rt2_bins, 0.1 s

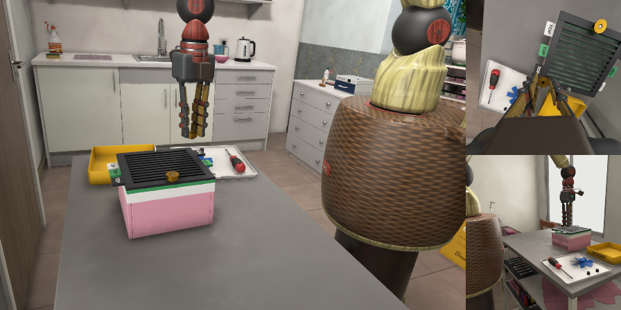R 579 66 184, 0 0 -100, 75 67 0, 25. Camera 510 848 434, -4 -93 -37, -100 2 7

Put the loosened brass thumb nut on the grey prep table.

0 114 126 126 128 127 94 211
